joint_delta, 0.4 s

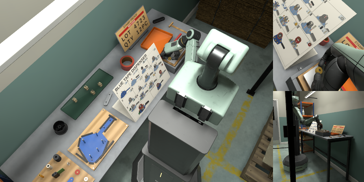R joints -27 29 81 39 -106 -78, 514 355 938, 1 0 -100, -44 90 0, 10, tips 22 36 129, 23 77 131, 7 52 89, -13 48 79. Torso joints 707. Base. Camera -448 -60 2296, 40 30 -87, 56 -83 -2

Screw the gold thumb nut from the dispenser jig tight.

R502442595466578672490t502515494i503486494m500500494r500500494 B500500500
